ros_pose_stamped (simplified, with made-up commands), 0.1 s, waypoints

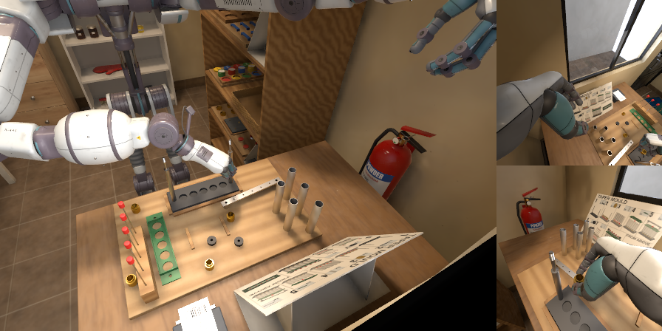R 555 193 155, -23 39 -89, 86 52 0, 9, tips 21 36 153, 23 78 155, 9 55 79. L 809 541 597, -26 -47 -85, -96 21 18, 42, tips 22 -27 153, 30 -89 155, 6 -89 154. Base. Camera 1145 -17 807, -63 32 -71, 41 91 4
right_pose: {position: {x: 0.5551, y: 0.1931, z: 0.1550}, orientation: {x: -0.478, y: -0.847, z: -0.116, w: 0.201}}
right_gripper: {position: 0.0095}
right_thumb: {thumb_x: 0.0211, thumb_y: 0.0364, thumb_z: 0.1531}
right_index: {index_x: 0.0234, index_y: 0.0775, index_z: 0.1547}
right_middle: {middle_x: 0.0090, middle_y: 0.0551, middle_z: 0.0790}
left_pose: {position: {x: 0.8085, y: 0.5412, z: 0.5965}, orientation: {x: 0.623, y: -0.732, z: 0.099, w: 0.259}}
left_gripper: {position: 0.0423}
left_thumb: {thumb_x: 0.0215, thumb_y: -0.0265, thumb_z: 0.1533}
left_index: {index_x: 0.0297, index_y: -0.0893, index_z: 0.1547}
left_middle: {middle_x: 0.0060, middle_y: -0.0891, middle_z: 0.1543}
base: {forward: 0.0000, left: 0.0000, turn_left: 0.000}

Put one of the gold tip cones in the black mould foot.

right_pose: {position: {x: 0.5277, y: 0.1902, z: 0.1209}, orientation: {x: -0.538, y: -0.810, z: -0.128, w: 0.194}}
right_gripper: {position: 0.0000}
right_thumb: {thumb_x: 0.0231, thumb_y: 0.0502, thumb_z: 0.1494}
right_index: {index_x: 0.0255, index_y: 0.0635, index_z: 0.1506}
right_middle: {middle_x: 0.0090, middle_y: 0.0547, middle_z: 0.0792}
left_pose: {position: {x: 0.8088, y: 0.5412, z: 0.5959}, orientation: {x: 0.622, y: -0.733, z: 0.099, w: 0.256}}
left_gripper: {position: 0.0417}
left_thumb: {thumb_x: 0.0217, thumb_y: -0.0263, thumb_z: 0.1533}
left_index: {index_x: 0.0297, index_y: -0.0888, index_z: 0.1549}
left_middle: {middle_x: 0.0060, middle_y: -0.0898, middle_z: 0.1550}
base: {forward: 0.0002, left: 0.0003, turn_left: 0.000}
